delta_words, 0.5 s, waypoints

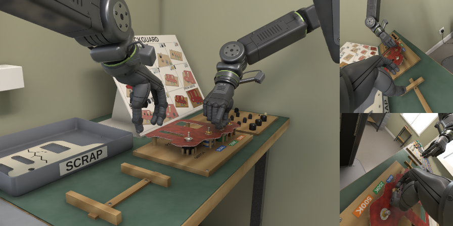R 131 243 732, -3 100 -5, -48 -6 -87, 3, tips 14 29 90, 15 51 90, 6 36 57, -8 34 51, -17 33 46. L -37 164 532, 0 100 0, -52 0 -85, 40, tips 13 -13 104, 20 -66 105, 6 -65 105, -8 -34 56, -18 -33 50. Base. Camera 273, 0 26 96, 100 -1 0

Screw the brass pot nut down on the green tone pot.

R left 1 up 1 cw 16 open 3t500498500i500501500m500500501r500500501l500499501 L left 1 close 1t500500500i500501500m500499500r499500500l500500500 B500500500
